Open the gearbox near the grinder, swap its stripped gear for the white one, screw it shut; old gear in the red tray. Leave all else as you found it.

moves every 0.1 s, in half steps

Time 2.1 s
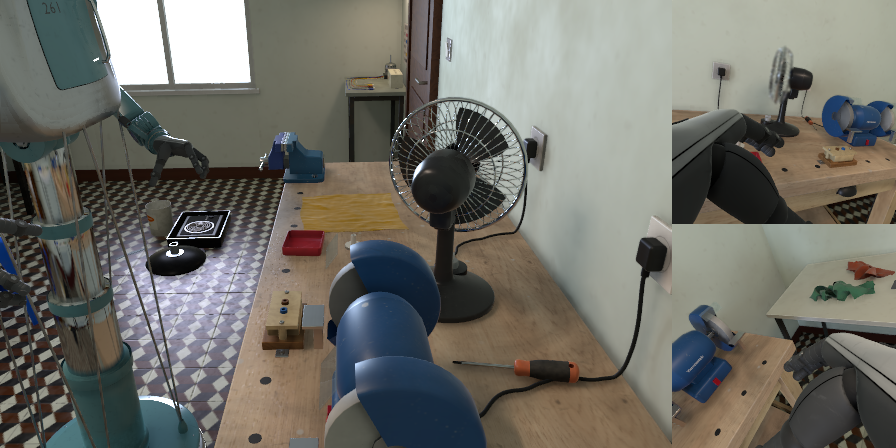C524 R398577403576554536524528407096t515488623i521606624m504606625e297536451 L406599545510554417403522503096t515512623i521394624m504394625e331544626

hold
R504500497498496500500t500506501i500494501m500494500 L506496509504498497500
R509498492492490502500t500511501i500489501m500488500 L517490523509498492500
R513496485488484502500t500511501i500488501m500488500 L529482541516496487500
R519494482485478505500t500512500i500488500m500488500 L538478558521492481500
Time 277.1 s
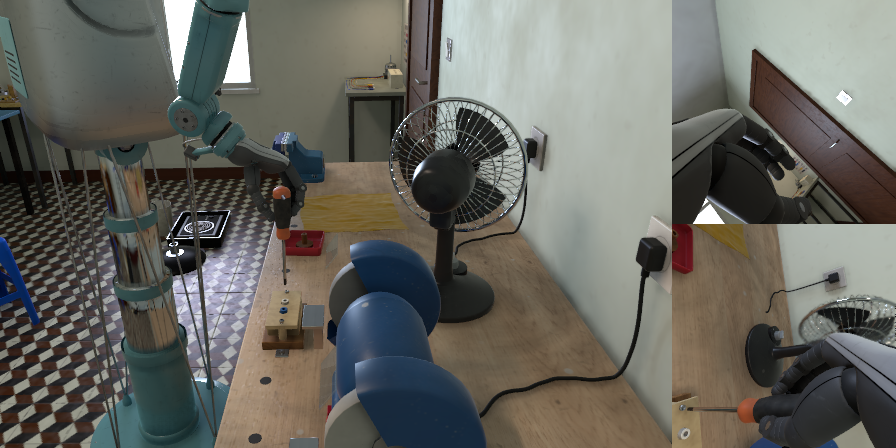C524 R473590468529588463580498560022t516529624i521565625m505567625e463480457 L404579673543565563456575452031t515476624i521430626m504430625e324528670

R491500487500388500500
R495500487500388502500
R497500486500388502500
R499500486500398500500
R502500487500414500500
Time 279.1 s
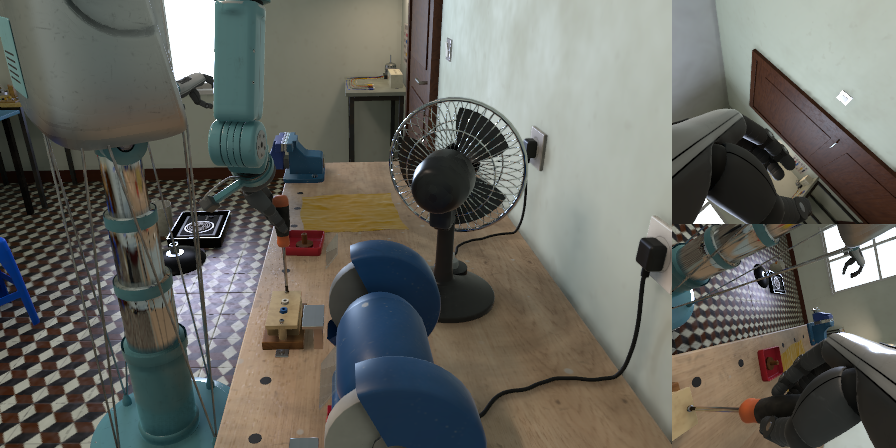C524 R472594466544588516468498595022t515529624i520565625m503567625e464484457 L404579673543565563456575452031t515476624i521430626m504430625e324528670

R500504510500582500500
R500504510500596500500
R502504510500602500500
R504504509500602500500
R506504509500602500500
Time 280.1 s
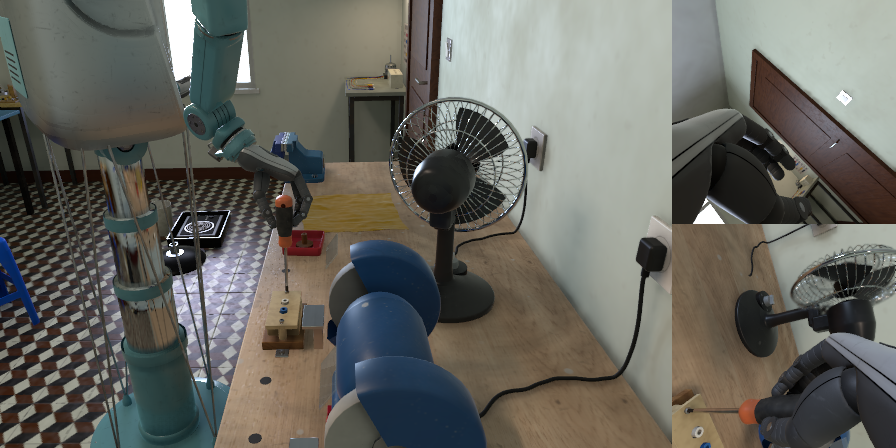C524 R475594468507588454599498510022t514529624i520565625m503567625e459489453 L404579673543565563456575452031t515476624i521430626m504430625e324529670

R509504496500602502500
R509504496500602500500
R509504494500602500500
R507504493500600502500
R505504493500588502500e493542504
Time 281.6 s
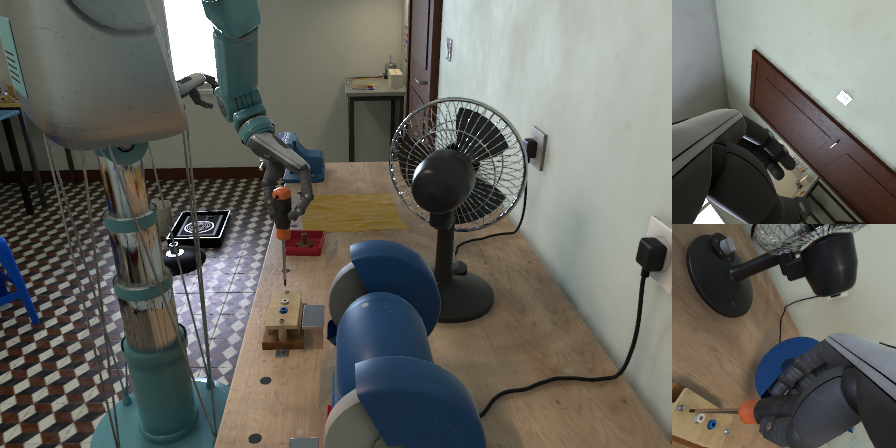C524 R475590468493588453598498481022t515529624i520565625m503567625e460488454 L404579673543565563456575452031t515476624i521430626m504430625e324528670

R486498501502388500500
R487498498502388500500
R489500494500388500500
R490500492500388500500
R491500487500388500500e516494517
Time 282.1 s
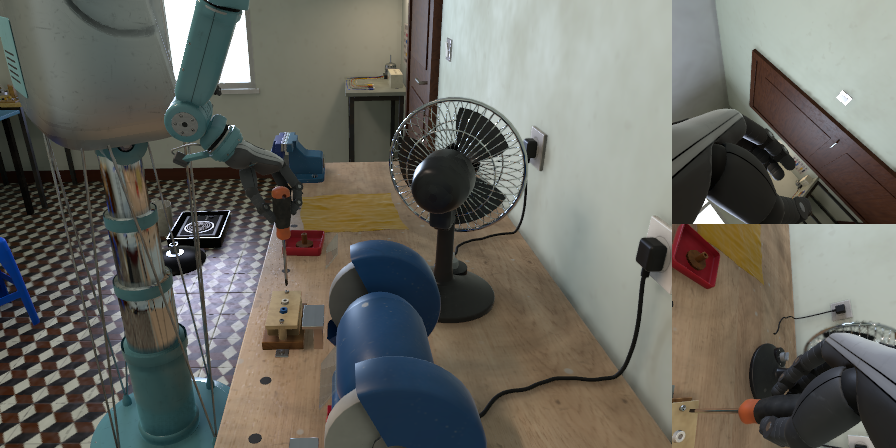C524 R473590468536588470566498576022t515529624i520565625m503567625e464480458 L404579673543565563456575452031t515476624i521430626m504430625e324528670

R495500487500388500500
R499500486500390500500
R502500487500400500500
R502500489500412502500e497504496
R500498492500432502500
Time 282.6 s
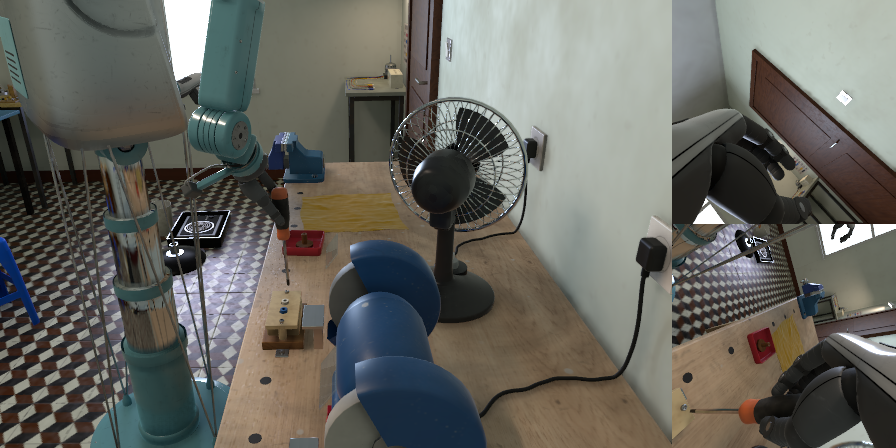C524 R472590466545588513476498597022t515529624i520565625m503567625e466480459 L404579673543565563456575452031t515476624i521430626m504430625e324529670

R501500494500452500500
R500504498500474500500
R500508500
hold
hold
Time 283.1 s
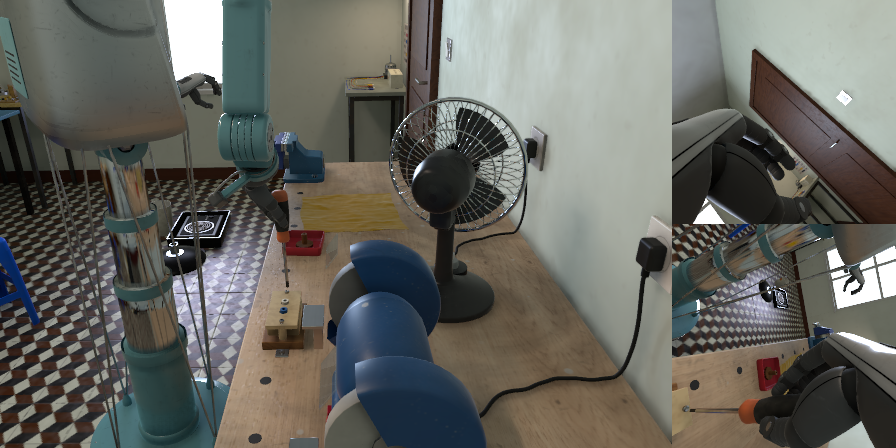C524 R472592466541589523454498589022t515529624i520565625m503567625e465482459 L404579673543565563456575452031t515476624i521430626m504430625e324529670

hold
R500500502
R500502502500500502500
R500506500
R500508498
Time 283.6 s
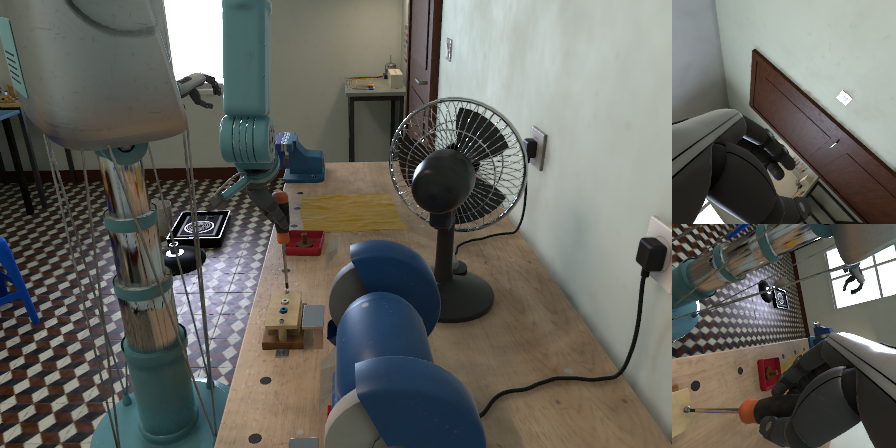C524 R472593466540589523455498589022t515529624i520565625m503567625e465483458 L404579673543565563456575452031t515476624i521430626m504430625e324529670

R500512500
R500514502
R500510502500508500500
R498504502500520500500
R499504504500542500500m501492497
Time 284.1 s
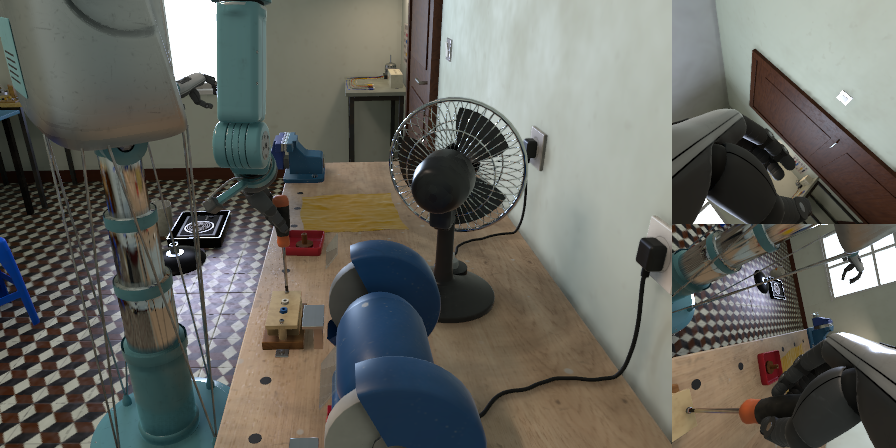C524 R472594466541589520461497592022t514529624i520565625m503567625e464484457 L403579673543565563456575452031t515476624i521430626m504430625e324529670

R499504506500562500500
R500504508500578500500
R500504510500590500500
R502504512500594500500
R504504509500594500500
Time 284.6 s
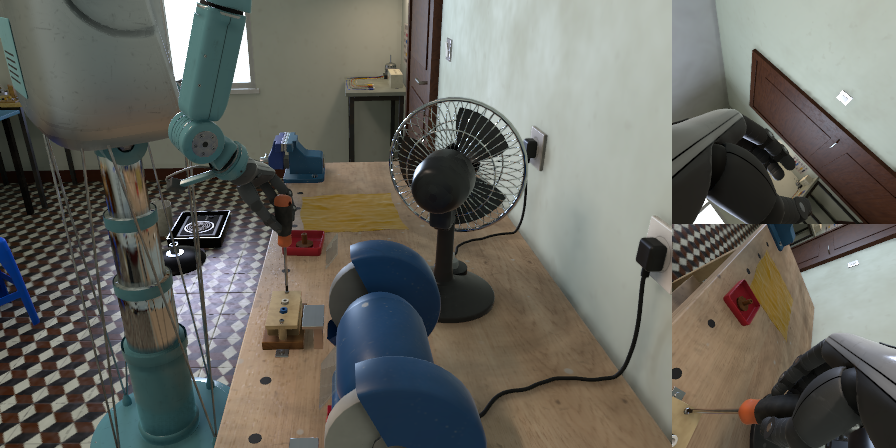C524 R473594468545589488531497595022t514529624i520564625m504567625e462483456 L403579673543565563456575452031t515476624i521430626m504430625e324529670

R506504507500594500500
R507504507500596500500
R509504506500596500500
R507504505500592500500
R507504503500582502500
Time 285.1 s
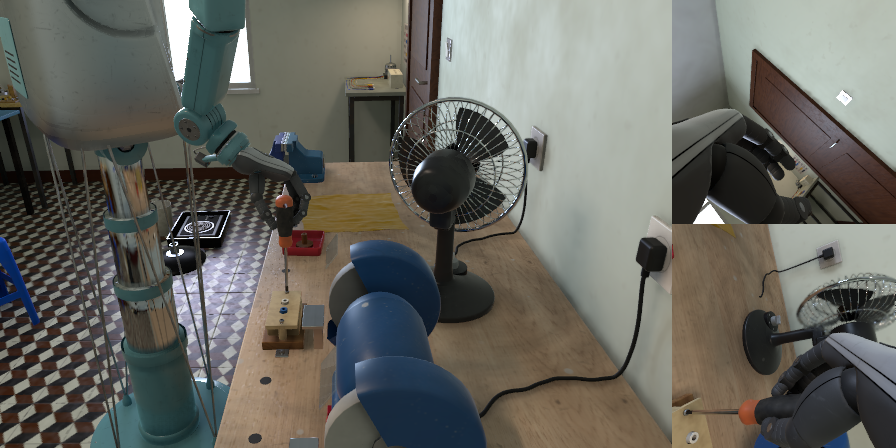C524 R474594469517589457595496531022t513529624i520564625m504567625e460487453 L404579673543565563456575452031t515476624i521430626m504430625e324529670

R504504501500568502500
R502504500500540502500
hold
R498504498500504500500
hold
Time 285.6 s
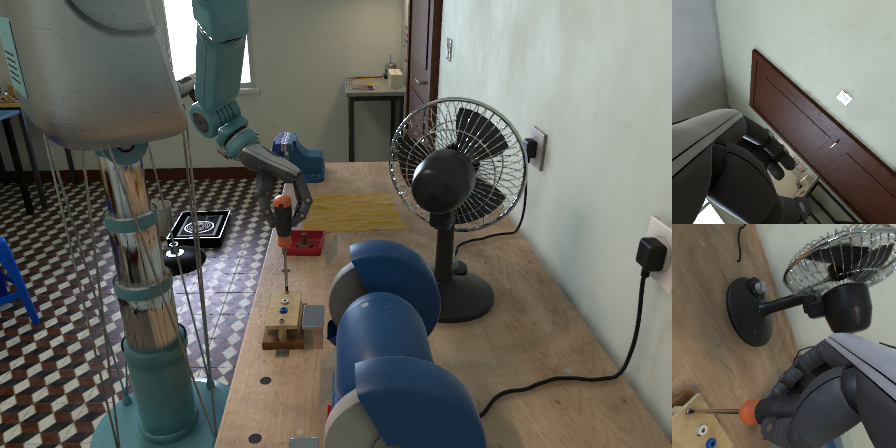C524 R474594469506589454600497506022t514528624i520564625m504567625e459490453 L404579673543565563456575452031t515476624i521430626m504430625e324529670

hold
R504504497500526500500t504518495
R507504496500556500500
R509504496500574502500
R509504496500582502500
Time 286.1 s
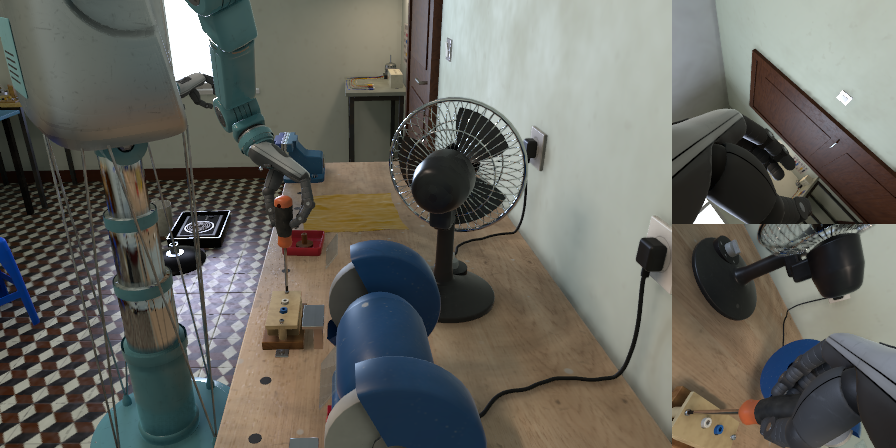C524 R476594468487589456594497465022t514528624i520564625m504567625e458494452 L403579673543565563456575452031t515476624i521430626m504430625e324529670

R509504494500588502500
R507504493500590500500
R506504491500588500500
R504504491500582502500e493538504
R501504494500552502500e492528502
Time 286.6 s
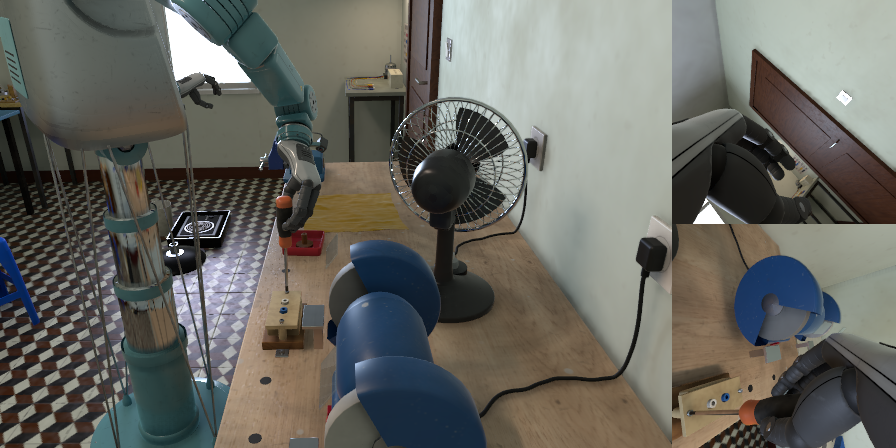C524 R477594467461589476548497412022t514528624i520564625m504567625e457504453 L404579673543565563456575452031t515476624i521430626m504430625e324529670

hold
R496504501500504500500
R498504500
hold
R498502498
R498492498
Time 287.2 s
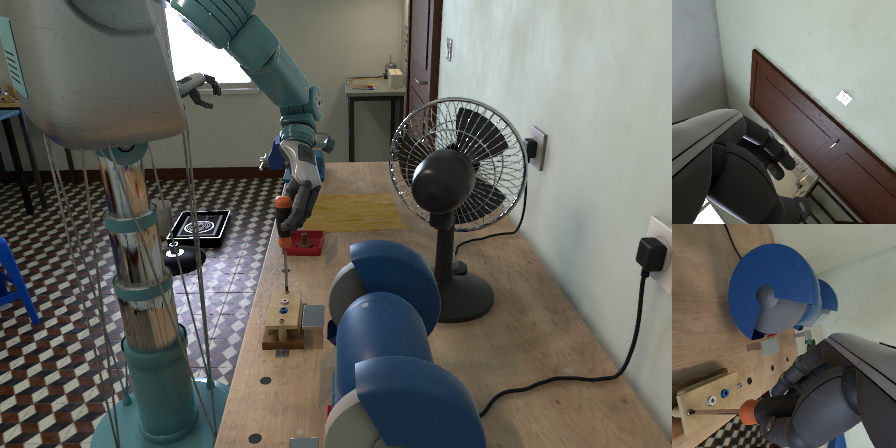C524 R477594467459589480540497408022t515528624i520564625m504566625e457505453 L404579673543565563456575452031t515476624i521430626m504430625e324529670

R498482500500496500500
R498478502498476500500
R497484505498452500500
R493492507500422500500
R490496510500400500500
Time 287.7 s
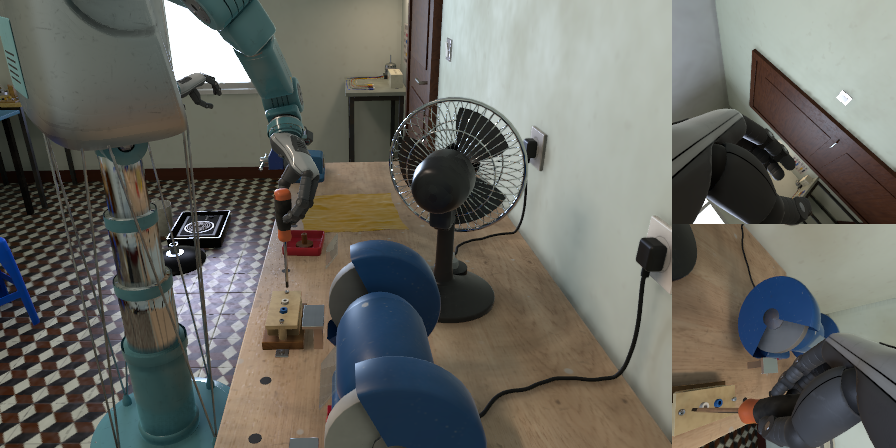C524 R476591467469589466569497428022t516528624i520564625m504566625e458497453 L404579673543565563456575452031t515476624i521430626m504430625e324529670

R487498509500390500500
R487500507500388500500
R487500505500388500500
R486498501500388500500
R487498497500388500500
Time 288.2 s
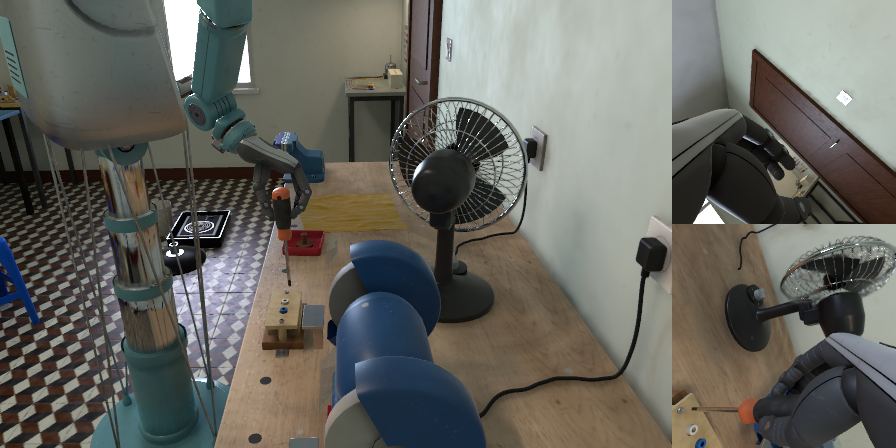C524 R474590468514588455597497523022t516528624i520564625m504566625e462484455 L404579673543565563456575452031t515476624i521430626m504430625e324529670

R489500494500388500500
R490500492500388502500
R492500489500388502500
R495500487502388500500
R497500484502390500500t500519495m501494498
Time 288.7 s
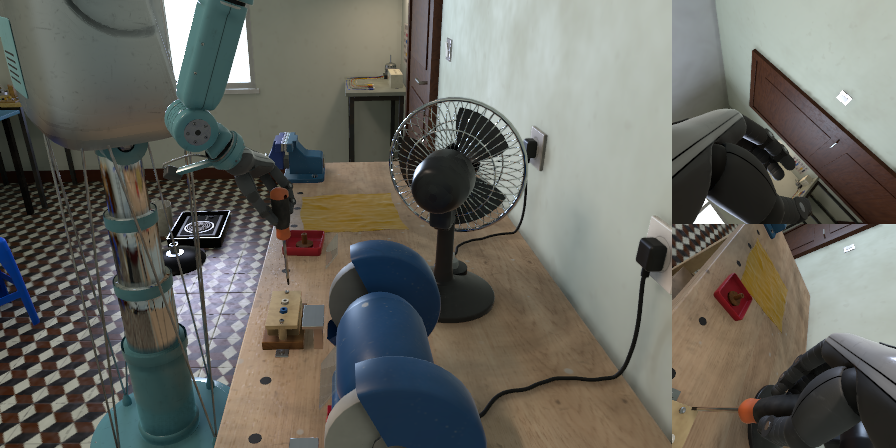C524 R472590468545589489529497596022t516528624i520564625m504566625e464480458 L404579673543565563456575452031t515476624i521430626m504430625e324528670

R499500486500400500500e513508512
R502498489500412500500e507508507
R503498493500432500500e497504496
R503500493500452500500
R502504498500474500500
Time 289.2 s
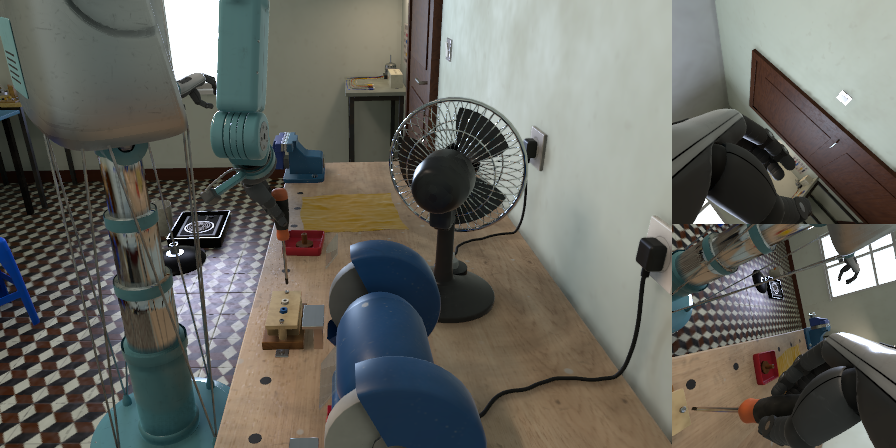C524 R472591466541589522458497591022t516528624i521564625m505566625e465482459 L404579673543565563456575452031t515476624i521430626m504430625e324529670

R502508500
R500506502
hold
hold
hold
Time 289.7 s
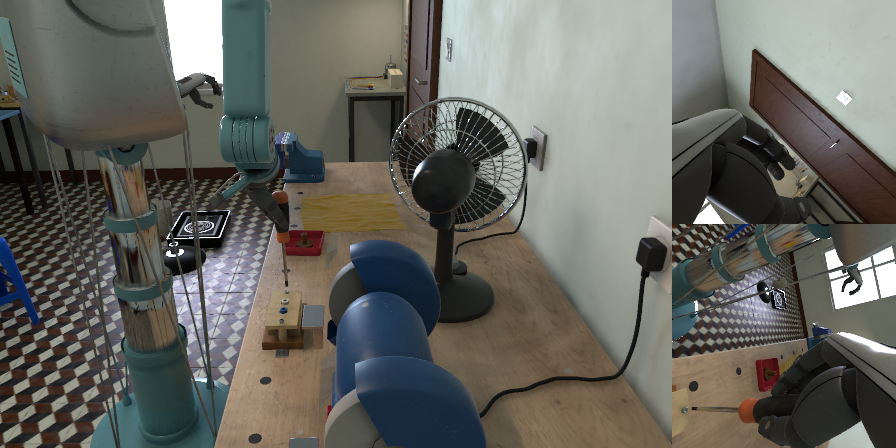C524 R472592466540589524454497589022t516528624i521564625m505566625e465483458 L404579673543565563456575452031t515476624i521430626m504430625e324529670

R500498500498500500500
R500500500496502499500
R500504500
R500506500498500500500
R500512500
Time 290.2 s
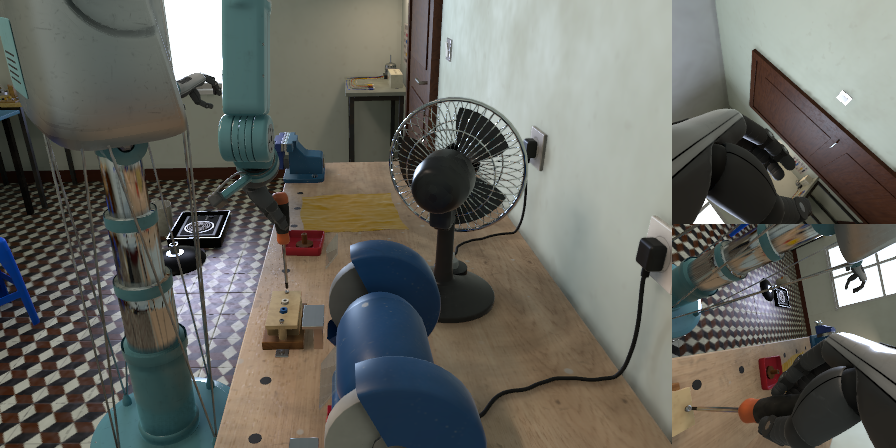C524 R472592466540589521455499589022t516528624i521564625m505566625e465482458 L404579673543565563456575452031t515476624i521430626m504430625e324529670

R500516500500502500500
R498510500500508500500
R498504502500520500500
R499504504500540500500
R499504506500558500500
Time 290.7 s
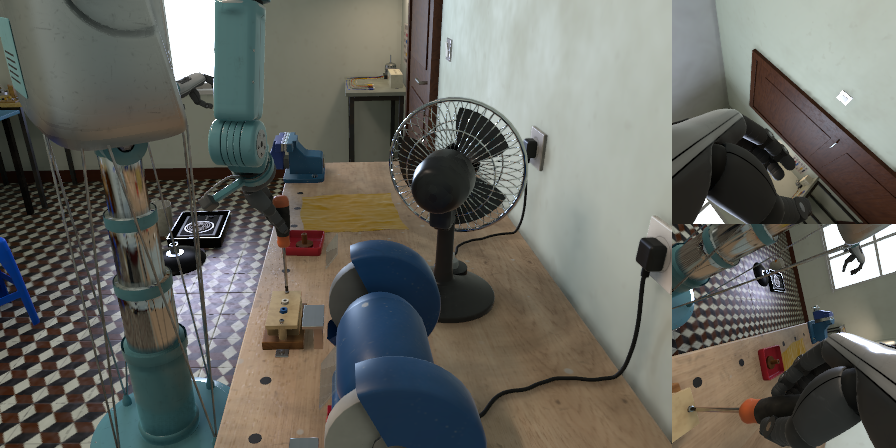C524 R472594466543589515469499595022t514528624i520564625m505567625e464483457 L404579673543565563456575452031t515476624i521430626m504430625e324529670

R500504510500580500500
R503504514500598500500
R502504512500606500500
R504504507500600500500
R501504504500562500500
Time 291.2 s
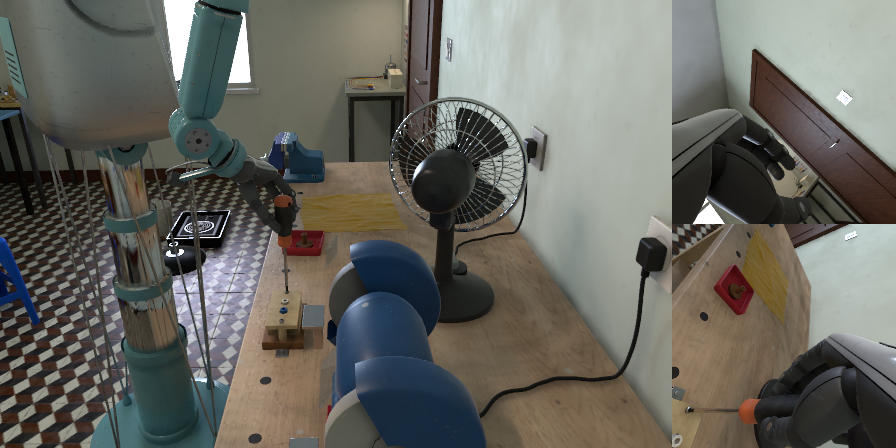C524 R473594468540589478551498586022t514528624i520564625m505567625e462483456 L403579673543565563456575452031t515476624i521430626m504430625e324529670

R498504500500522500500
hold
hold
R507502503500544500500
R511502506500588500500
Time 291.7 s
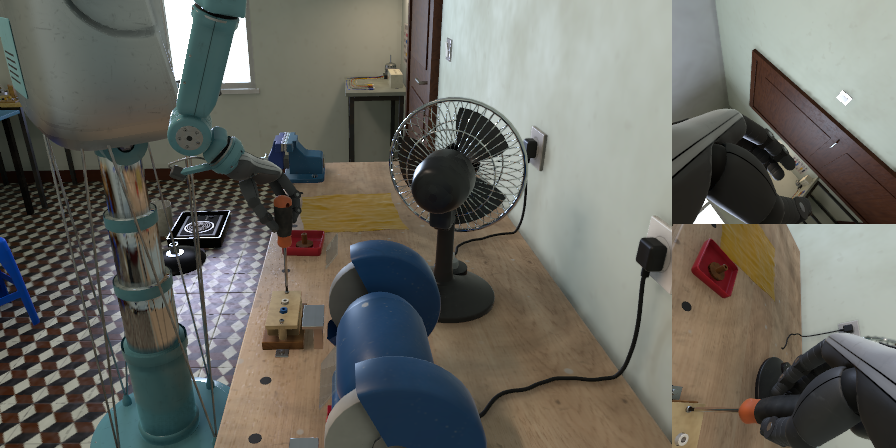C524 R473594468537589473562498578022t514528624i520564625m505567625e461483455 L404579673543565563456575452031t515476624i521430626m504430625e324529670

R511504506500606502500t504519494
R509504502500600502500
R502502502500562502500
hold
R500504498500504500500
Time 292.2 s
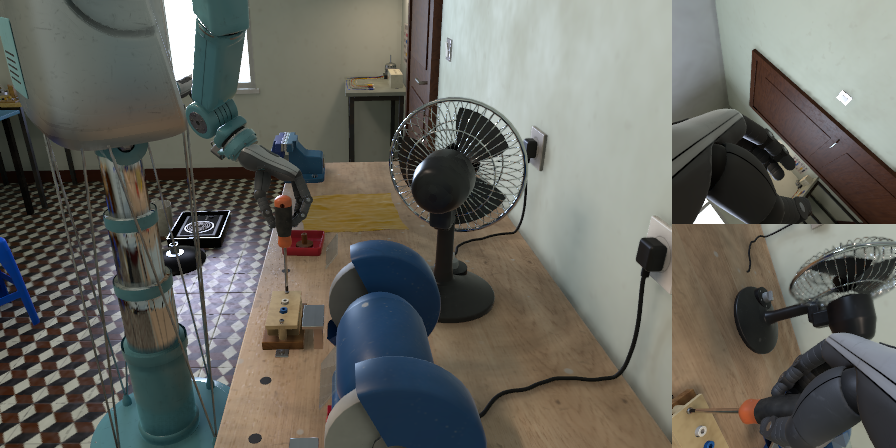C524 R474594469509589455599498515022t514529624i521564625m505567625e459488453 L404579673543565563456575452031t515476624i521430626m504430625e324529670

R500504498500502500500
hold
hold
R506504499500538500500
R509504496500578500500
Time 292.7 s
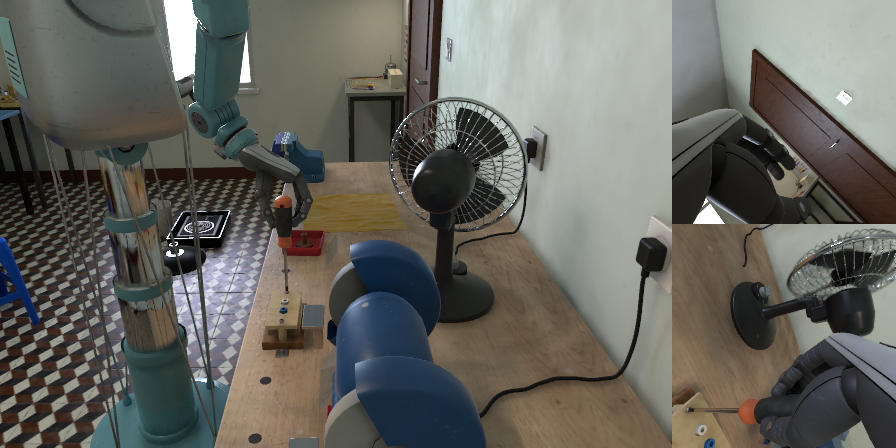C524 R475594468504589455600498504022t514529624i521564625m505567625e459489453 L404579673543565563456575452031t515476624i521430626m504430625e324529670

R509504496500594502500
R509504496500588502500t505518494m500492497
R504504499500556502500
hold
R498502498
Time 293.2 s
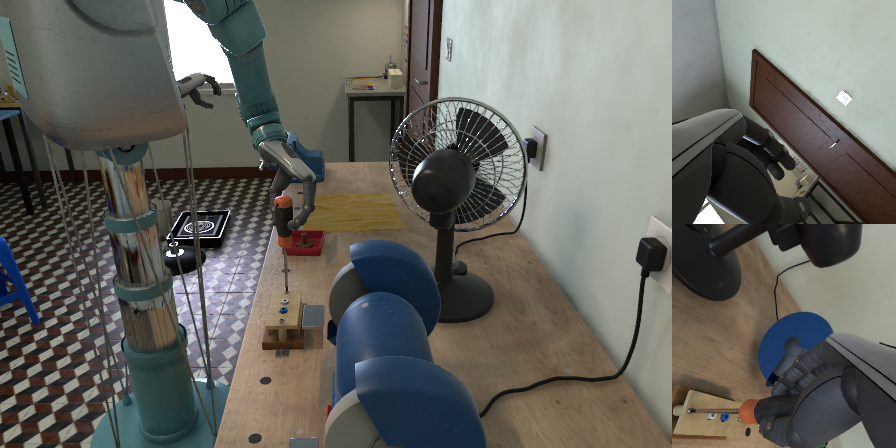C524 R476594468477589461586499448022t515528624i521564625m505567625e458497453 L404579673543565563456575452031t515476624i521430626m504430625e324529670

hold
R500504498500506500500
R503504495500534500500
R505504493500566500500
R506504491500580500500
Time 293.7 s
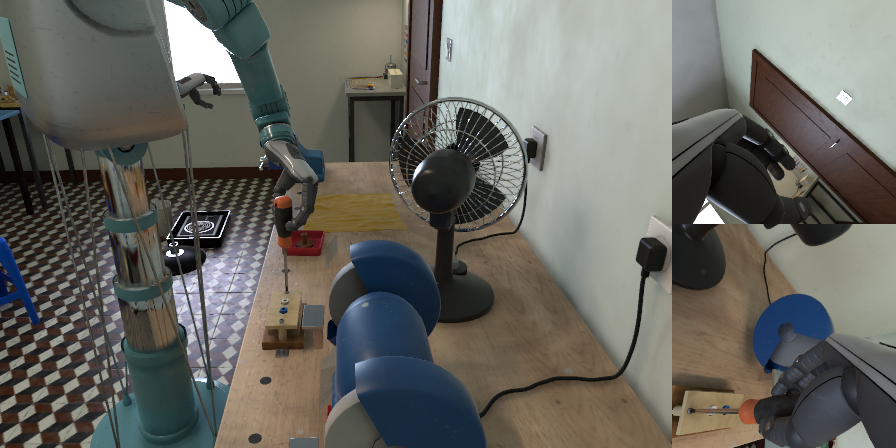C524 R476594468471589465575498434022t515528624i521564625m505566625e458499453 L403579673543565563456575452031t515476624i521430626m504430625e324529670

R504504491500576500500
R501502496500550500500
hold
hold
hold
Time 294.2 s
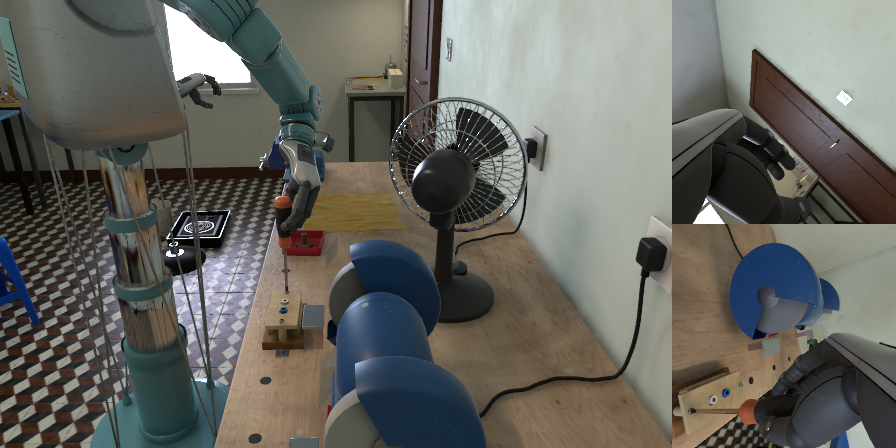C524 R476594467459589481540498408022t515528624i521564625m505566625e458502454 L404579673543565563456575452031t515476624i521430626m504430625e324529670

R500490498
R498480498500496502500
R498476502500478500500
R497484507500452500500
R493492507498422500500t500519494m500494498
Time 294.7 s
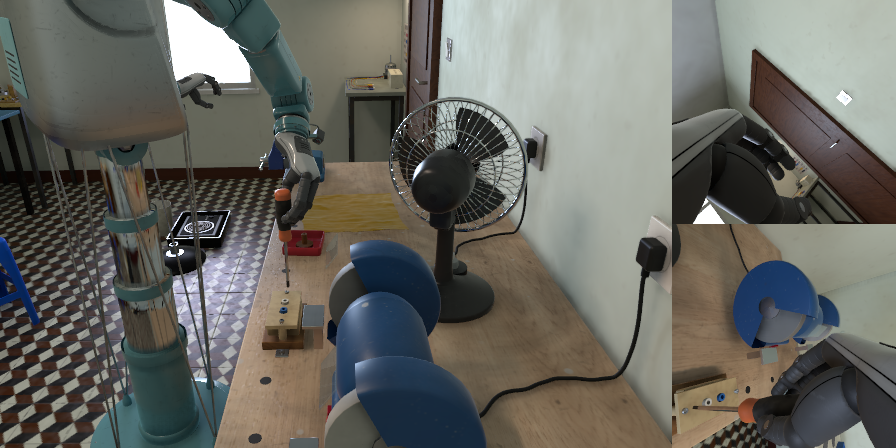C524 R476591467462589476550499414022t518528624i521564625m505566625e459497453 L404579673542565563456575452031t515476624i521430626m504430625e324529670

R491496508498400500500
R487498509500390500500
R487500507500388500500
R487500505500388500500
R486500501500388500500e518456517
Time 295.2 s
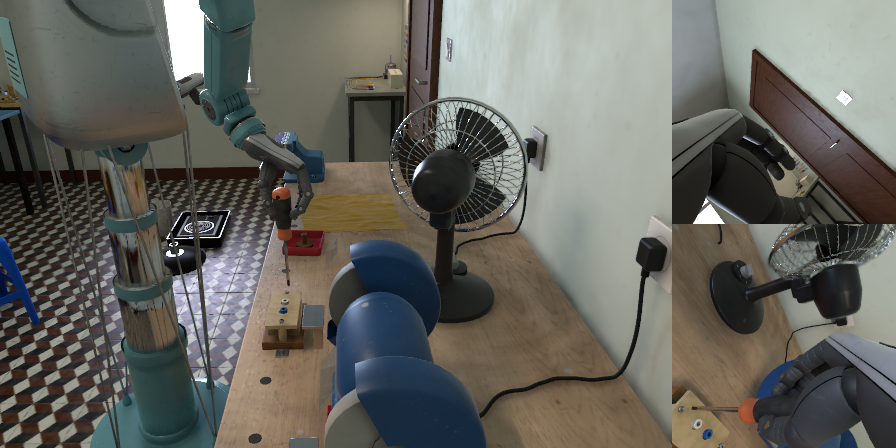C524 R475590468502589454600498502022t517528624i521565625m504566625e460486454 L404579673543565563456575452031t515476624i521430626m504430625e324529670

R485500499502388500500e520462520
R487500497502388502500
R490498492500388500500t499519494
R493498487500388500500
R495500487500388500500
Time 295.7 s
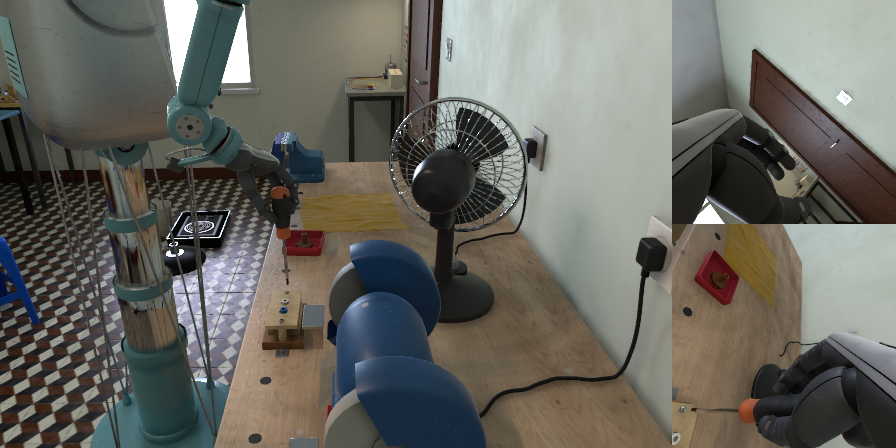C524 R473590468541589479548498587022t516528624i521565625m504566625e464479458 L404579673543565563456575452031t515476624i521430626m504430625e324529670

R497500484500390500500e510502510
R499500486500400500500e510510508
R502500487500412500500e507508507
R502500491500432500500e507508507
R503500493500452500500e505510503
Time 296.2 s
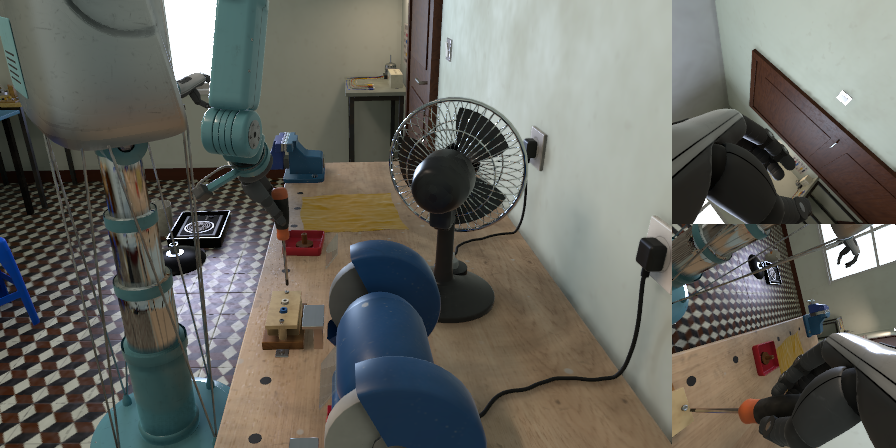C524 R472590466543589517465499594022t515528624i521564625m504566625e466481460 L404579673543565563456575452031t515476624i521430626m504430625e324528670

R502504498500476500500
R500508502500492500500
hold
hold
hold
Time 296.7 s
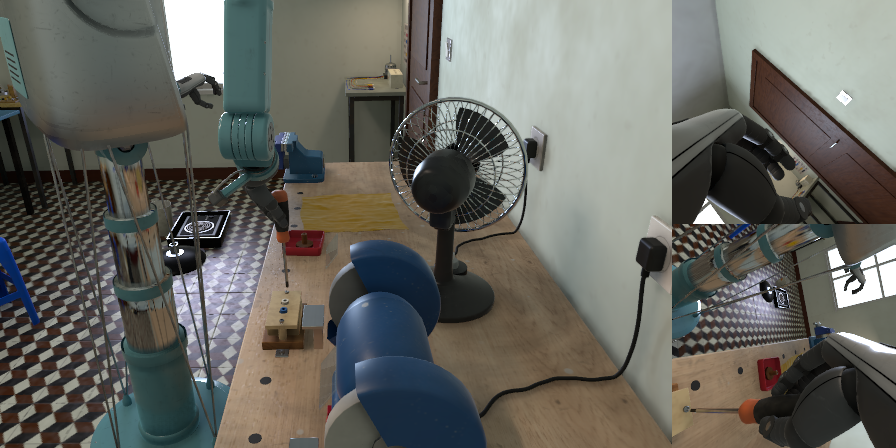C524 R472592466540589522454499589022t515528624i521564625m504566625e466482460 L404579673543565563456575452031t515476624i521430626m504430625e324529670

R502506500
R500512500502500500500
R500516498
R500516500500502500500
R500510502500508500500
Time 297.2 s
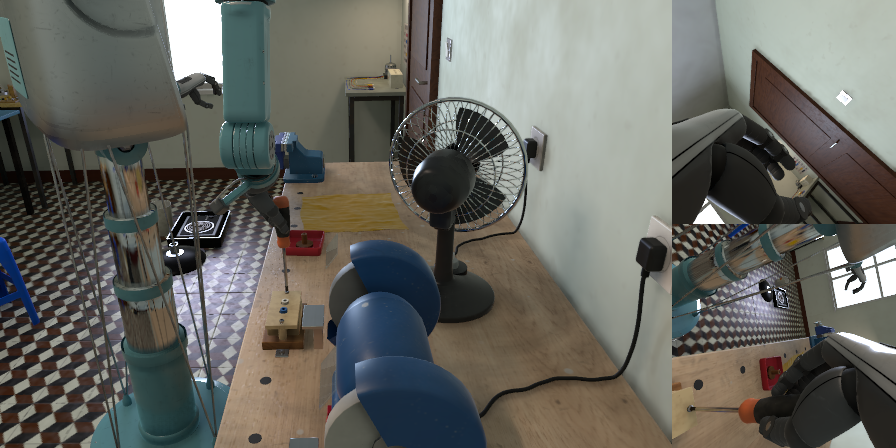C524 R473594466540589523455498589022t515529624i520564625m504566625e464485458 L404579673543565563456575452031t515476624i521430626m504430625e324529670

R498504502500520500500
R499504504500540500500
R499504506500556500500
R497504507500566500500
R500504508500570500500
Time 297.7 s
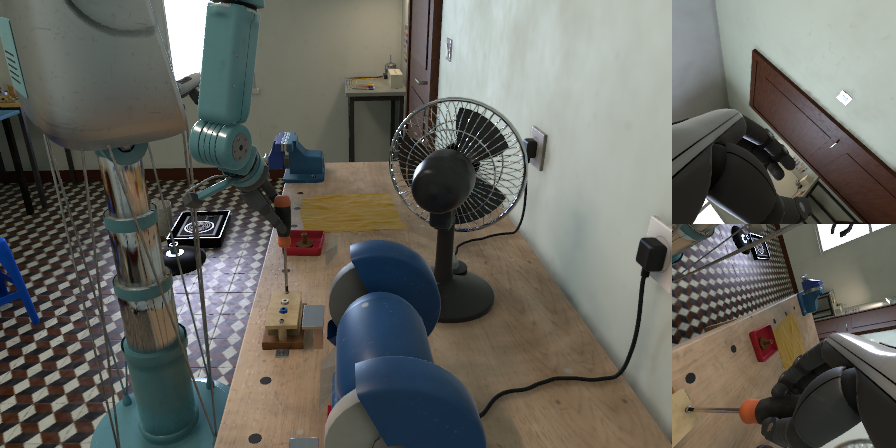C524 R473595467546588509486497599022t513529624i520564625m504567625e464484457 L404579673543565563456575452031t515476624i521430626m504430625e324529670

R502504508500572500500t504518495
R501504506498568500500
R498504502498544502500
R498504498t506519494i500490497
hold
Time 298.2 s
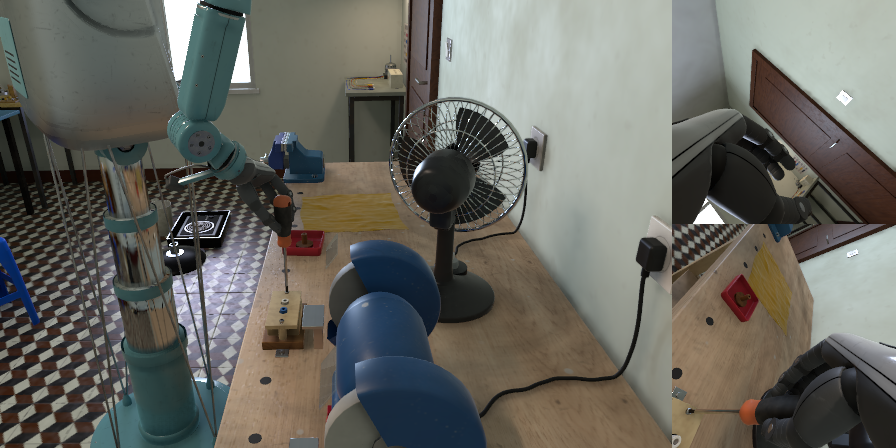C524 R473595468544589486536497593022t512528624i521564625m504567625e463483456 L404579673543565563456575452031t515476624i521430626m504430625e324529670

hold
R502504502500530500500
R505504505500560500500
R505504505500570500500
R505504503498566500500t507519494
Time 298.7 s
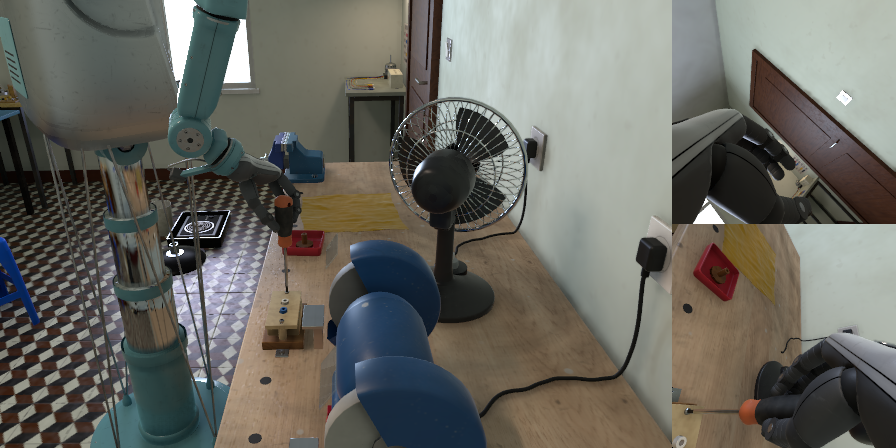C524 R473595468537589472565497576022t512528624i521563625m504567625e462484455 L404579673543565563456575452031t515476624i521430626m504430625e324529670

R502504502498544502500
hold
R498504498500504500500
hold
Rt508520494
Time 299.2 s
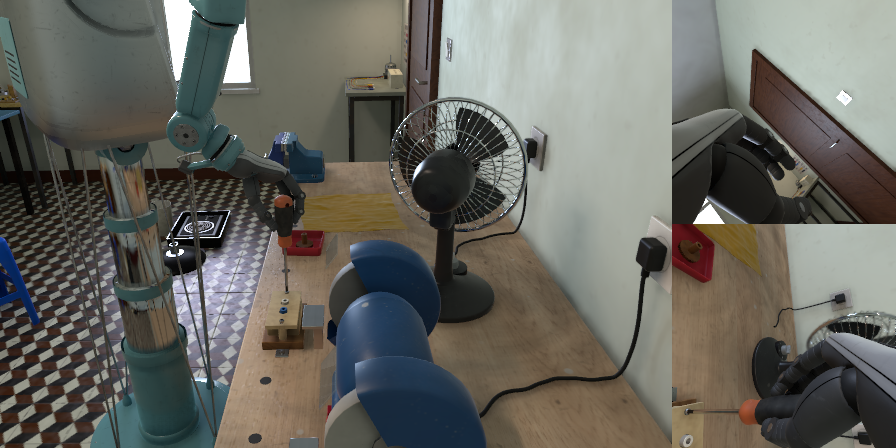C524 R474595469532588466578497563022t513528624i521563625m504567625e461485455 L404579673543565563456575452031t515476624i521430626m504430625e324529670

hold
hold
hold
hold
hold
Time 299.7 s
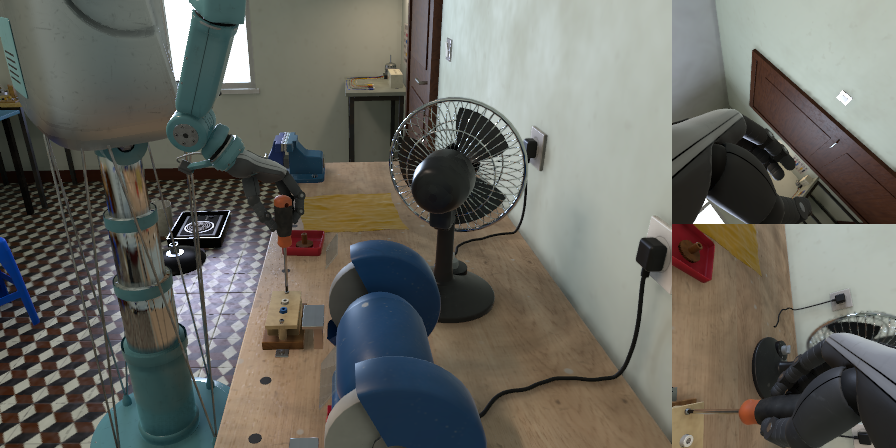C524 R473595469532588466578497563022t513528624i521563625m504567625e461485455 L404579673543565563456575452031t515476624i521430626m504430625e324529670

hold
hold
Rt509520494
hold
hold
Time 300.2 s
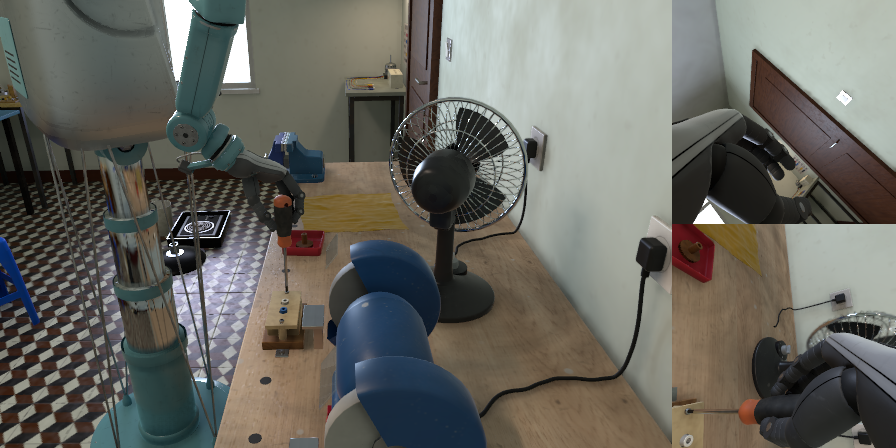C524 R473594469531588465578497563022t514528624i521563625m504567625e461485455 L404579673543565563456575452031t515476624i521430626m504430625e324529670

hold
hold
hold
hold
hold
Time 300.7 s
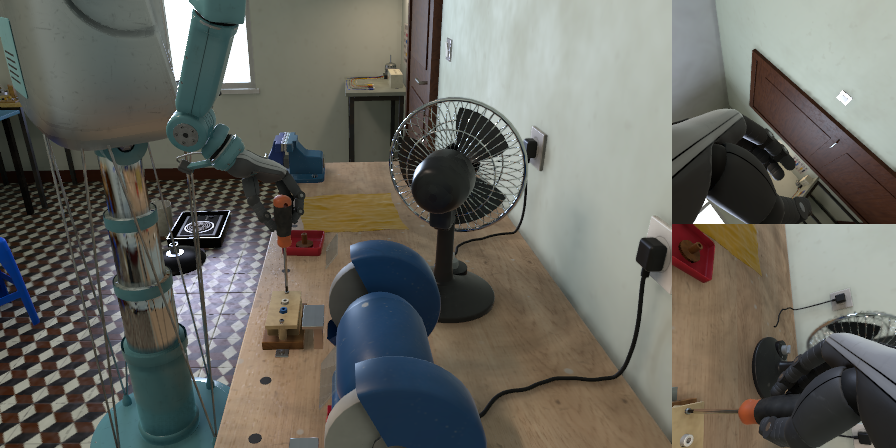C524 R473594469531588465578497563022t515528624i521563625m504566625e461485455 L404579673543565563456575452031t515476624i521430626m504430625e324529670

hold
hold
hold
hold
hold
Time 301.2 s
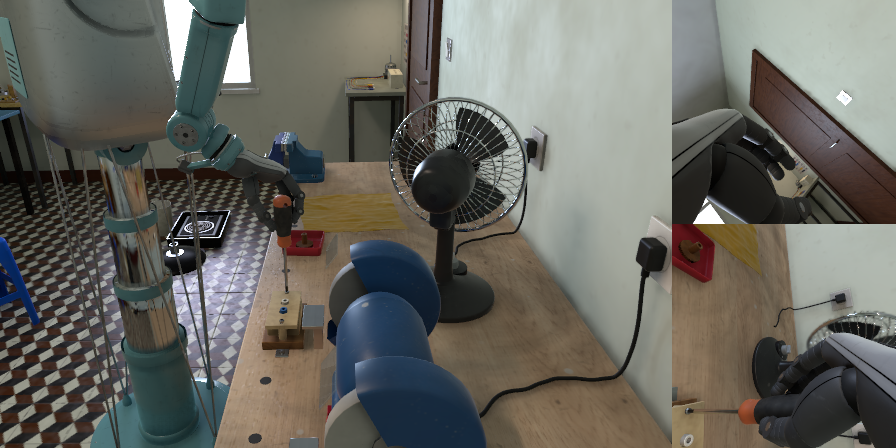C524 R473594469531588465578497563022t515528624i521564625m504566625e461485455 L404579673543565563456575452031t515476624i521430626m504430625e324529670

hold
hold
hold
hold
hold
hold
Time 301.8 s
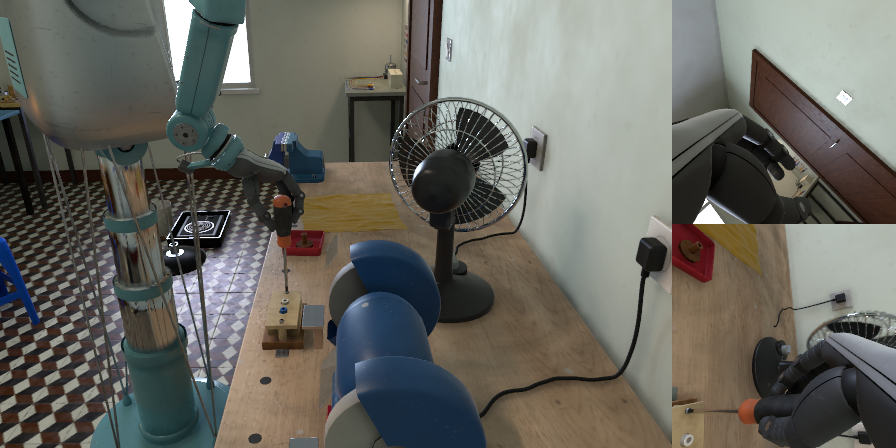C524 R473594469531588465578497563022t516528624i521564625m504566625e461485455 L403579673543565563456575452031t515476624i521430626m504430625e324529670

hold
hold
hold
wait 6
R506504499500540500500
R511504502500578500500
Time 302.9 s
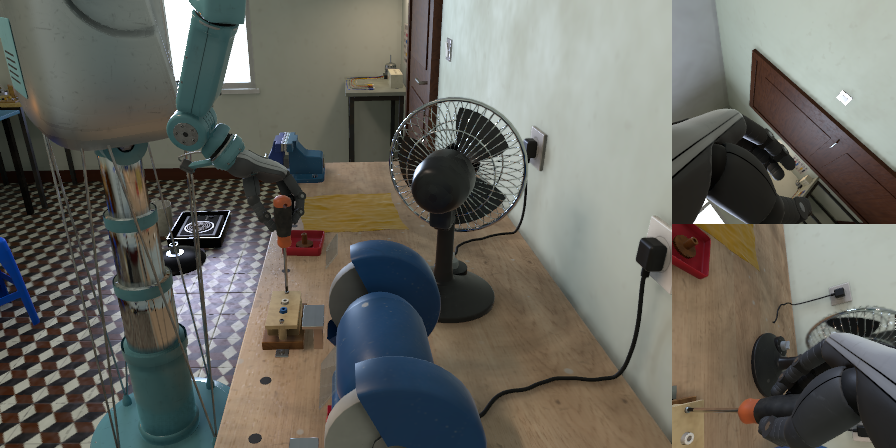C524 R474594468528588462584497554022t515528624i521564625m504567625e461485454 L403579673543565563456575452031t515476624i521430626m504430625e324529670

R511506504500594500500
R508504500500590502500
R502504500500558502500
hold
R498504498
